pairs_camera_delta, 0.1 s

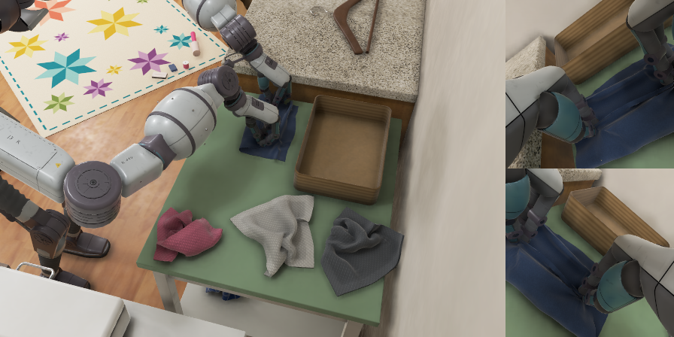R 27 -92 1467, 0 65 76, 100 3 -3, 0, tips 20 52 153, 33 60 154, 6 61 154. L 66 -209 1569, 1 65 76, -96 -19 18, 0, tips 17 -51 154, 29 -62 155, 5 -64 155. Camera 1079, -1 -65 -76

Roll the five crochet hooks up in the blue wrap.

R: position x=-1 y=+0 z=-1 rotation rx=+0.0 ry=+0.0 rz=+0.0 grip=+1 thumb thumb_x=+4 thumb_y=+24 thumb_z=-11 index index_x=-4 index_y=-17 index_z=-7 middle middle_x=+0 middle_y=-6 middle_z=-3 | L: position x=+0 y=-2 z=-1 rotation rx=+0.1 ry=+0.0 rz=+0.0 thumb thumb_x=+7 thumb_y=-28 thumb_z=-11 index index_x=+0 index_y=+19 index_z=-8 middle middle_x=+1 middle_y=+9 middle_z=-5
